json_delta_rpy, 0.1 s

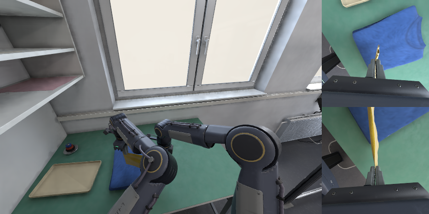R 462 -22 212, 0 0 -100, 97 -25 0, 2. L 520 198 212, 0 0 -100, 97 -25 0, 2. Base. Camera 65 -3 770, 87 -1 -49, -1 -100 0

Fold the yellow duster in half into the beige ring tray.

{"right": {"position": {"x": 0.2, "y": -1.5, "z": -0.1}, "grip": 0.03}, "left": {"position": {"x": 0.1, "y": -1.6, "z": 0.2}, "grip": 0.03}, "base": {"forward": -0.2, "left": 30.7, "turn_left": 1.8}}
